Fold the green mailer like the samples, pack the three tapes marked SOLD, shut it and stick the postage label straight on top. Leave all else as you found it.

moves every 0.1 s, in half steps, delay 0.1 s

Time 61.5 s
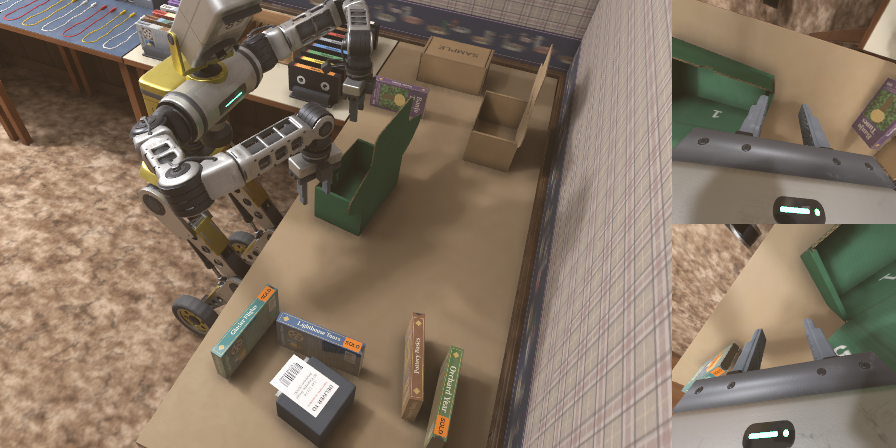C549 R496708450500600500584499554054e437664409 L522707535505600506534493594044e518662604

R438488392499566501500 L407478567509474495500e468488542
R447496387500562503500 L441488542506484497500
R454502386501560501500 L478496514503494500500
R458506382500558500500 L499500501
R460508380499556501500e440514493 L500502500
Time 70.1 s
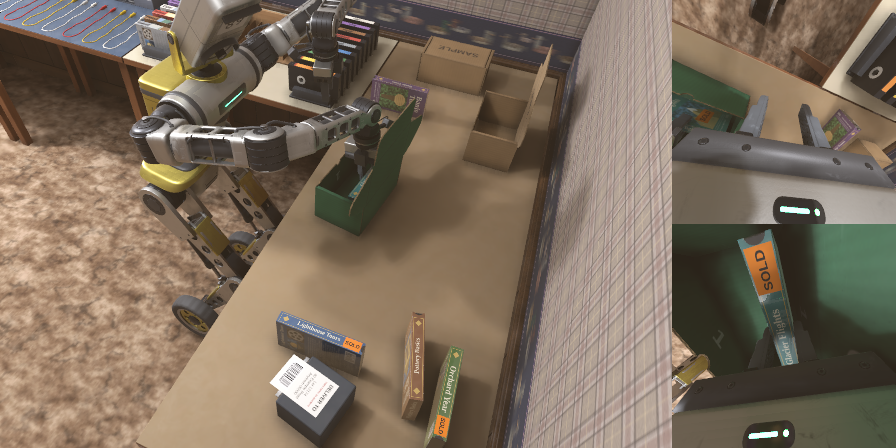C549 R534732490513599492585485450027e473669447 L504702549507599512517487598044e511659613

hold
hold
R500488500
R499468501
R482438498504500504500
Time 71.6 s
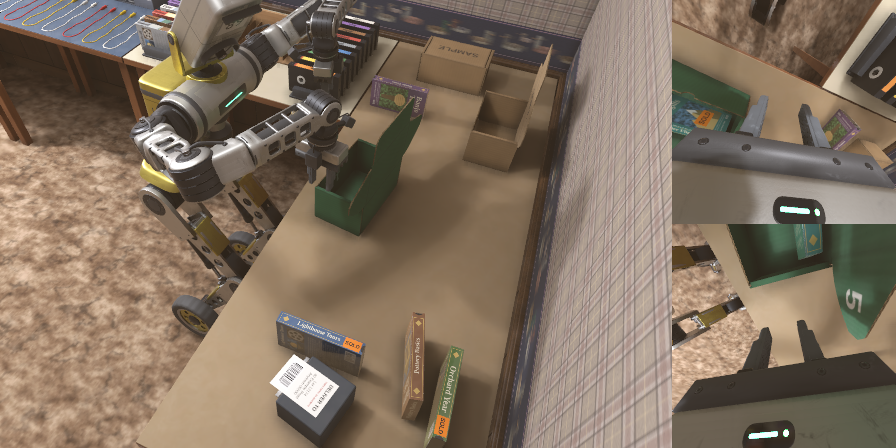C549 R499706457500600500586500450037e445659416 L504702549507599512517487598044e511660613

R434498387500504500500e399520448
R450500384500518497500e406522458
R478502380502536493500e422524470
R511506377505554488500
R535510380505566485500
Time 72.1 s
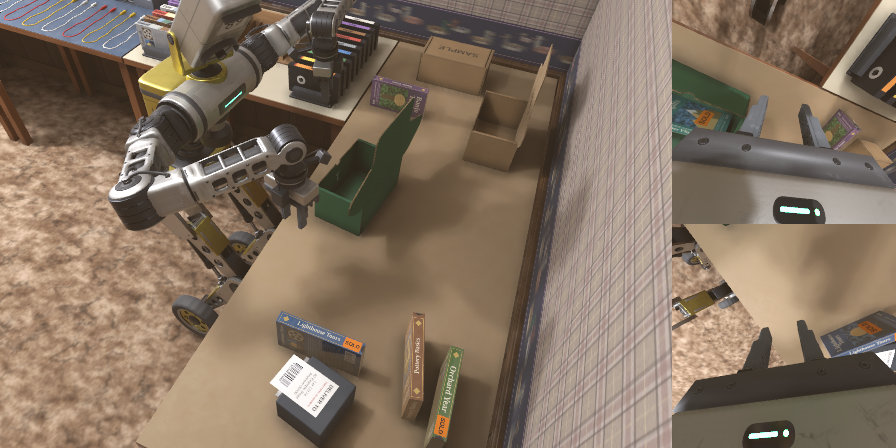C549 R488706427505600502576498435037e420665403 L504703549507599512517487598044e511660613

R547512382505574482500
R553510382505576482500
R555510381507578481500
R555510381505578479500
R555510381504578480500e527502506
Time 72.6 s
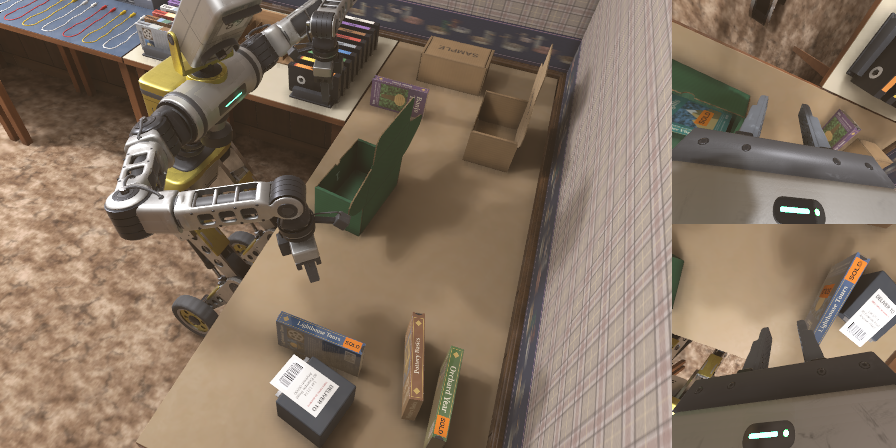C549 R500708395521598499517495402037e417670401 L504702549507599512517487598044e511660613

R555510381504578480500e541498509
R545508400504566483500
R530506435502542487500
R517502468499522493500
hold
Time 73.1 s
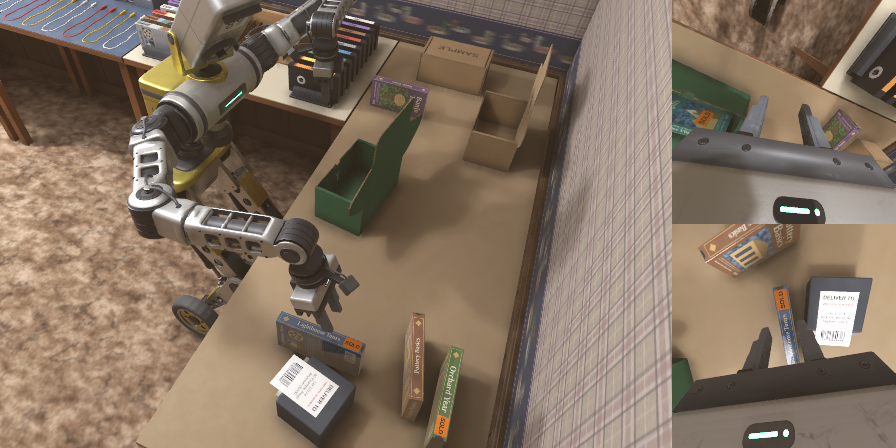C549 R510710371531594488463500407037e426670403 L504702549507599512517487598044e511659613

R504500499
hold
hold
R484536512500500500528
R469572520
R468592515
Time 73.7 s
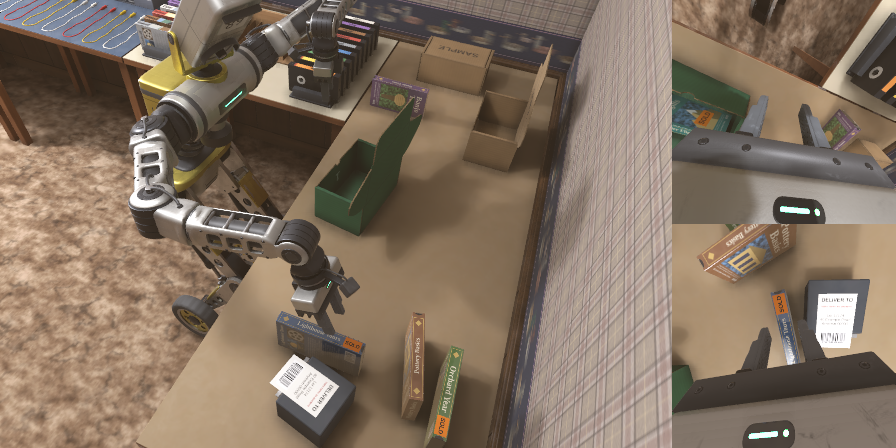C549 R509713371531594487461500408053e425671403 L504702549507599512517487598044e511659613

R482588510
R493568504
R497540500
R500516500
hold
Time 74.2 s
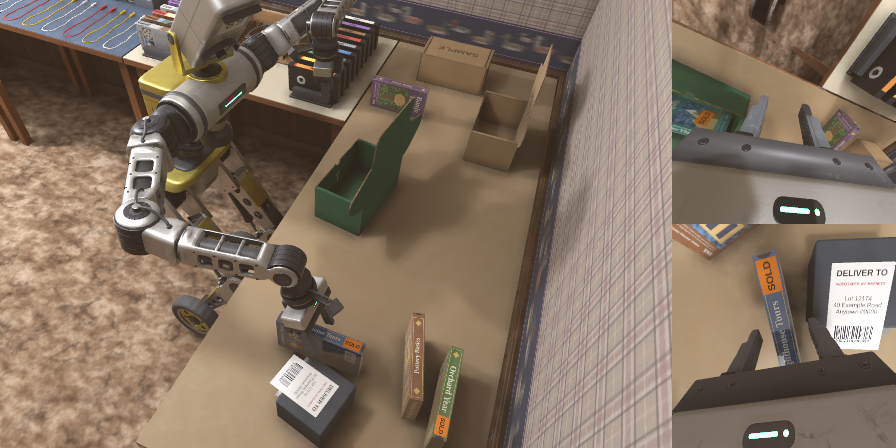C549 R505732373532594487461500408065e418679400 L504702549507599512517487598044e511659613

hold
R500500500
R500500500500500500460
R500500500500500500460
R500500500500500500462
hold
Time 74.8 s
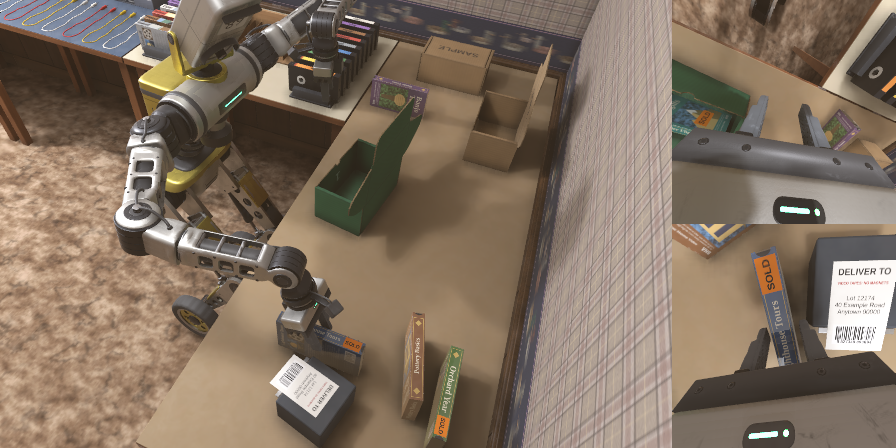C549 R505732373532594487461500408027e418679400 L504702549507599512517487598044e511659613

hold
R500500500500500500492
R500498500
R500484500
R500464500
R501424504
R501390510
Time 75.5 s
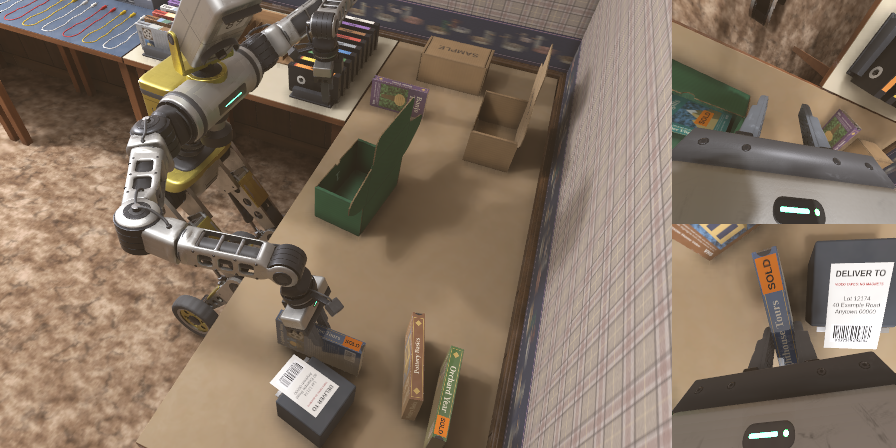C549 R505728373531594487461500408027e418677400 L504702549507599512517487598044e511659613

R500376521500494500500e504452510
R495384534500486500500
R485410562499466499500
R475440592496446498500
R467468610495432497500
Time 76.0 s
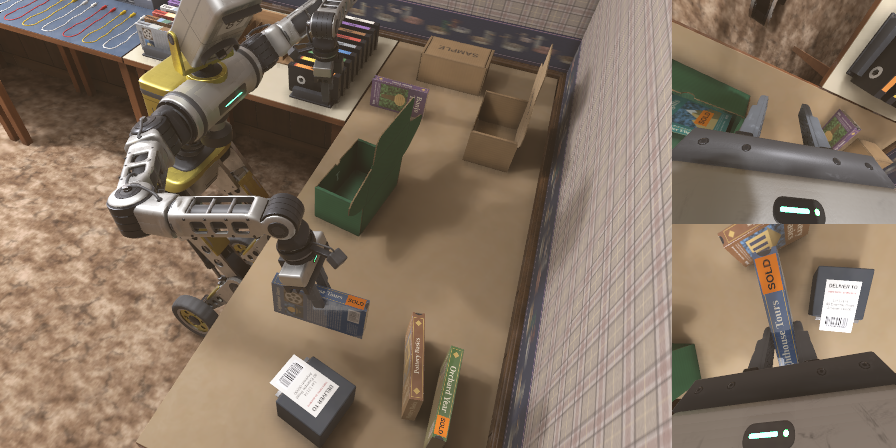C549 R504701381533594490473500404027e417668402 L504702549507599512517487598044e511659613

R464488618495426497500
R461500621496424498500
R459502622494424500500
R464502624496424498500e486500499
R469502624496428498500e499494501
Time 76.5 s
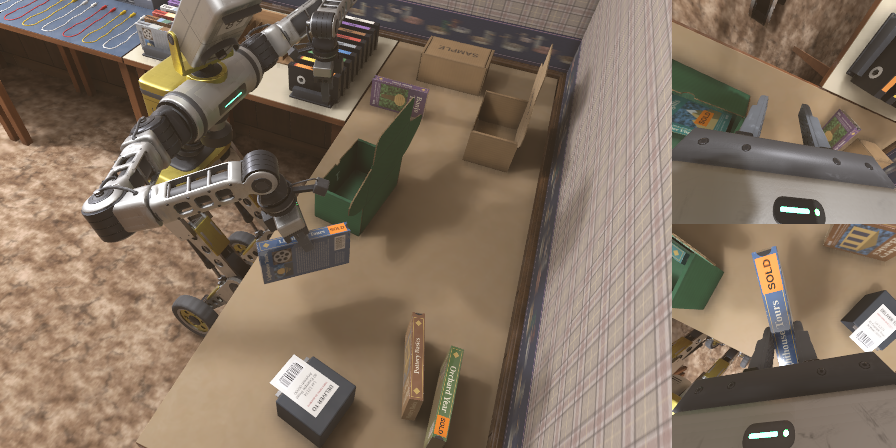C549 R493697415535593510544493410027e406670400 L504702549507599512517487598044e511659613

R485502624497438500500e522488504
R506502624497448500500e548482508
R532502619499464499500e573476515
R551502613500480500500e588472523
R564502607500488500500e596470532
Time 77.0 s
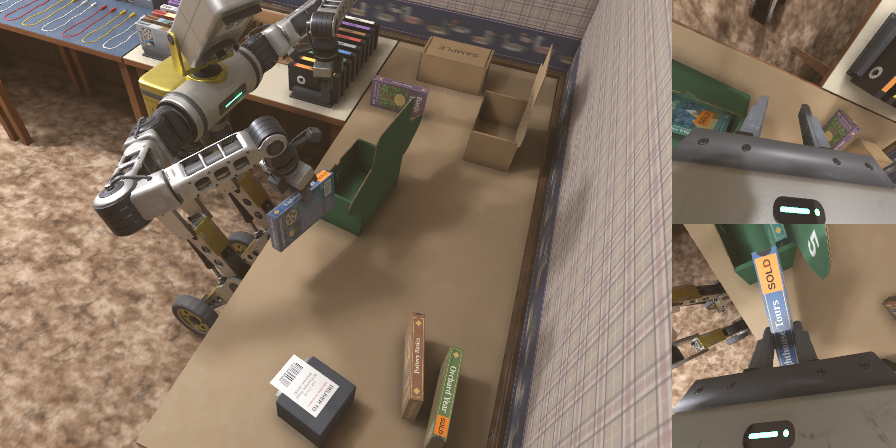C549 R493698444528593522578491438027e415666402 L504702549507599512517487598044e511660613

R568504603500492500500e598474541
R568502603500494497500e596476550
R568502603500494497500e593478559
R570502601500494500500e593484567
R570502601500494500500e589488576
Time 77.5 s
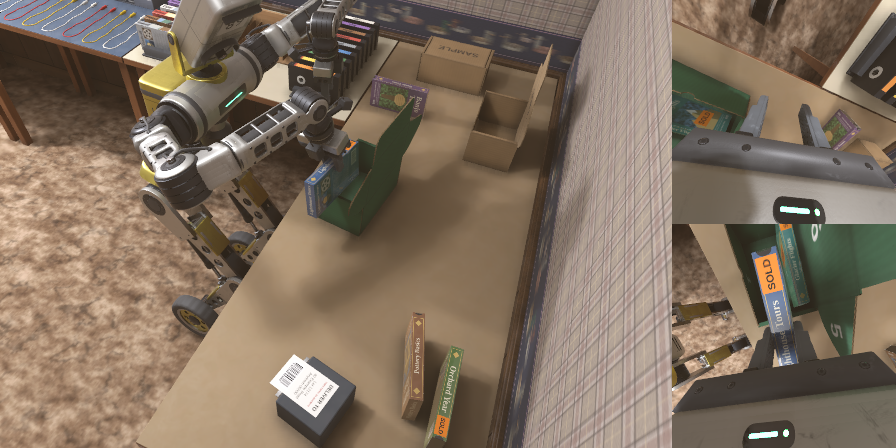C549 R511699472526594523583490445027e442659414 L504702549507599512517487598044e511660613

R570502601500494497500e582490582
R564500595500494497500e571494582
R542500559e544500555
R516500521e515500519
hold
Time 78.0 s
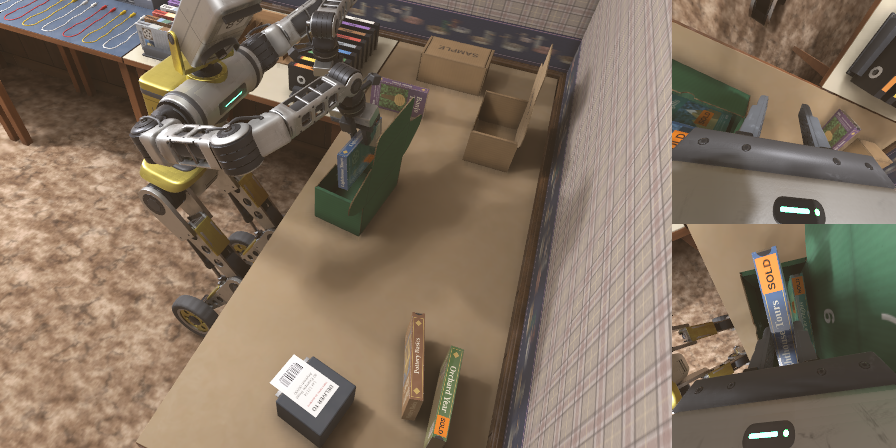C549 R527700496525594524586490450027e461657433 L504703549507599512517487598044e511659613

hold
hold
hold
R500498497
hold
hold
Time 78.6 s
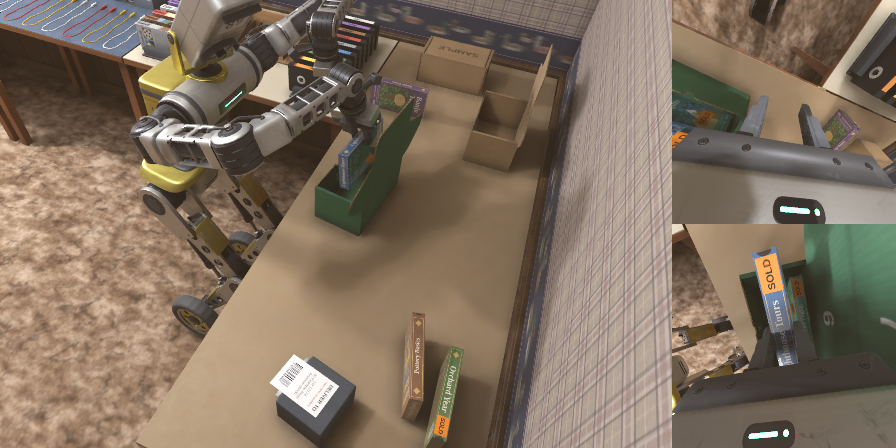C549 R527700496525594525586490450027e461657433 L504702549507599512517487598044e511659613

hold
R500538500
R500580500
R500602497
R503598497
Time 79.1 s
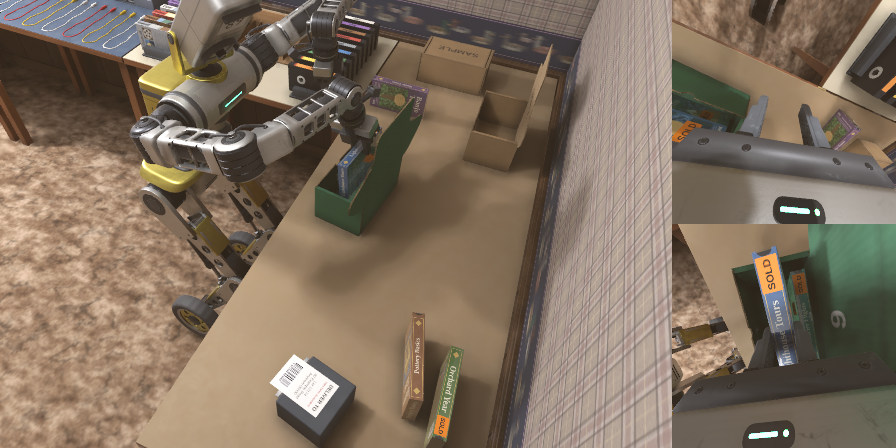C549 R527714496526594525586490450027e462663431 L504702549507599512517487598044e511659613

R504586496
R504570496
R503548497
R501530499
R501516499
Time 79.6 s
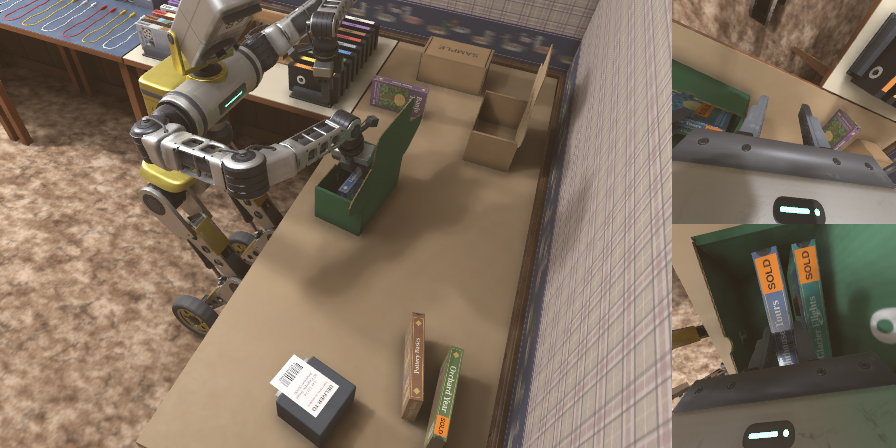C549 R528730495526593525586490450027e464671430 L504702549507599512517487598044e511659613

R501508499
R500502500
hold
hold
R500502500500500500510
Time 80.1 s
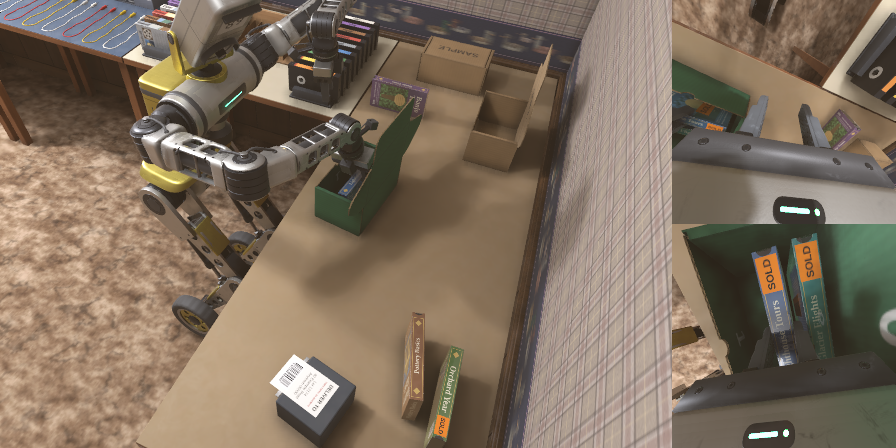C549 R529732495526593525586490450027e465672430 L504702549507599512517487598044e511659613

hold
hold
hold
R500490500
R499468501
R490436492491500511500
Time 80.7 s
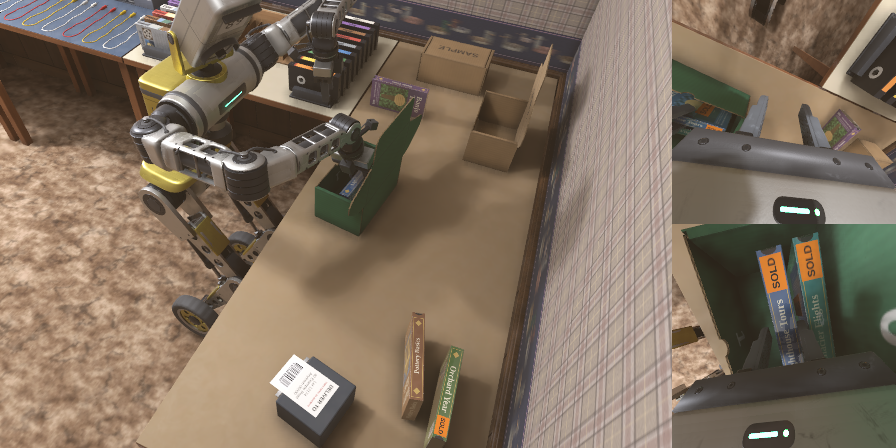C549 R529730495526593525586490450037e464671430 L504702549507599512517487598044e511659613

R473408476473502530500
R456402454464506538500e500424545
R443422428468510534500e481436515
R439452402480514523500
R442482388491516511500
